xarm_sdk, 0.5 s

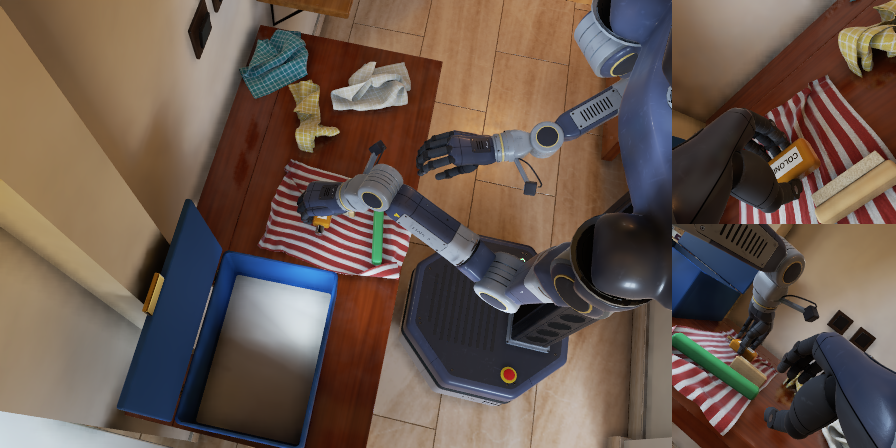R 310 -75 99, 61 19 -77, 73 23 64, 44, tips 15 18 124, 21 76 125, 4 76 125, -13 77 122, -28 79 109. L 522 35 37, 0 0 -100, -100 5 0, 33, tips 16 -22 124, 21 -70 125, 4 -70 125, -12 -69 122, -28 -67 109. Base. Camera 402 538 1233, 7 -37 -93, -97 -23 2
right.set_servo_cartesian([310.2, -75.4, 98.7, 140.1, 0.1, 107.7])
right.set_gripper_position(388)
right.move_thumb(14.8, 17.5, 124.4)
right.move_index(21.3, 76.2, 125.4)
right.move_middle(4.1, 76.5, 125.2)
right.move_ring(-12.8, 77.1, 121.9)
right.move_little(-27.5, 78.7, 109.1)
left.set_servo_cartesian([521.6, 34.8, 36.5, 179.9, -0.3, -93.0])
left.set_gripper_position(289)
left.move_thumb(15.5, -22.5, 124.1)
left.move_index(21.2, -70.5, 125.3)
left.move_middle(4.4, -69.8, 125.4)
left.move_ring(-12.3, -68.6, 122.0)
left.move_little(-27.8, -67.0, 109.5)
base.move(0.0, 0.0, 0.0)

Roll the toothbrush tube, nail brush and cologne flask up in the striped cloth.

right.set_servo_cartesian([309.9, -75.2, 98.9, 140.0, 0.1, 107.7])
right.set_gripper_position(390)
right.move_thumb(14.9, 17.3, 124.4)
right.move_index(21.3, 76.3, 125.4)
right.move_middle(4.1, 76.2, 125.1)
right.move_ring(-12.9, 77.2, 121.9)
right.move_little(-27.5, 78.9, 109.1)
left.set_servo_cartesian([521.8, 34.9, 25.4, 180.0, -0.3, -93.0])
left.set_gripper_position(161)
left.move_thumb(15.0, -44.5, 118.2)
left.move_index(20.8, -58.0, 122.3)
left.move_middle(3.9, -63.8, 123.0)
left.move_ring(-12.4, -65.1, 121.0)
left.move_little(-27.8, -67.3, 109.5)
base.move(-0.1, 0.0, 0.0)
